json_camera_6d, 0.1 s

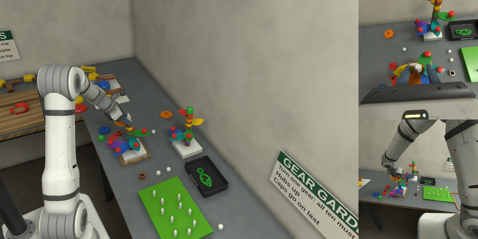R -241 4 1298, 49 47 74, 47 57 -68, 43. Base. Camera 1037, 4 -78 -62
{"arm": {"position": [-0.241, 0.004, 1.298], "rotation": [0.739, -0.671, -0.058, 0.466, 0.572, -0.675], "gripper": 0.043}, "base": [0.000, 0.000, 0.000]}

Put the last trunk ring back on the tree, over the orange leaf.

{"arm": {"position": [-0.241, 0.004, 1.297], "rotation": [0.740, -0.670, -0.054, 0.466, 0.570, -0.677], "gripper": 0.046}, "base": [0.000, 0.000, 0.000]}
